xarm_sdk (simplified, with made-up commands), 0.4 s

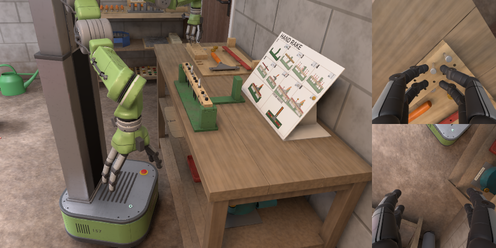R 308 -520 848, 0 0 -100, 67 74 0, 126, tips 18 -74 147, 18 74 147, -18 74 147, -18 -74 147. L 338 633 878, 0 0 -100, 42 91 0, 22, tips 18 19 147, 18 -19 147, -18 -19 146, -18 19 147. Base. Camera 516 -1111 1399, -10 84 -54, 99 14 4
right.set_servo_cartesian([308.1, -520.0, 848.0, 180.0, -0.1, 138.1])
right.set_gripper_position(850)
right.move_thumb(18.4, -73.8, 146.7)
right.move_index(18.4, 73.7, 146.7)
right.move_middle(-18.4, 73.7, 146.7)
right.move_ring(-18.4, -73.7, 146.7)
left.set_servo_cartesian([338.4, 633.0, 877.7, -179.8, -0.1, 154.9])
left.set_gripper_position(146)
left.move_thumb(18.2, 19.1, 146.6)
left.move_index(18.4, -18.6, 146.6)
left.move_middle(-18.4, -18.9, 146.4)
left.move_ring(-18.4, 19.0, 146.5)
base.move(0.0, 0.0, 0.0)

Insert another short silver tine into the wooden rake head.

right.set_servo_cartesian([308.1, -520.1, 847.9, 180.0, -0.1, 138.1])
right.move_index(18.4, 73.6, 146.7)
right.move_middle(-18.4, 73.6, 146.7)
left.set_servo_cartesian([338.5, 632.9, 874.8, -180.0, -0.1, 154.9])
left.set_gripper_position(149)
left.move_thumb(18.8, 19.6, 146.5)
left.move_index(18.4, -18.8, 146.6)
left.move_middle(-18.4, -19.5, 146.4)
left.move_ring(-18.4, 19.5, 146.5)
base.move(0.0, -0.1, 0.0)
